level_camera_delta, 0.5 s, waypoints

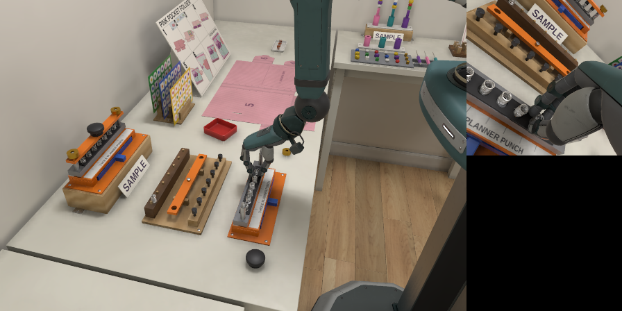R 61 622 755, 0 100 0, -94 0 35, 4, tips 14 37 124, 24 54 125, 6 57 125. Base. Camera 1486, 0 60 80, 100 0 0

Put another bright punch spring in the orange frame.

R500501500500500500530t501486500i499518500m500514500 B500500500
